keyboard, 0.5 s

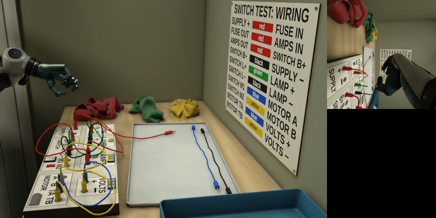R -330 327 1171, 62 63 -46, 70 -17 70, 11, tips 18 29 106, 17 66 108, 6 44 74, -10 40 66, -21 39 59. Base. Camera 503, 0 31 95, 100 0 0

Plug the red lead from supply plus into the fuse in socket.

> d25 r17 s23 i11 e16 j1
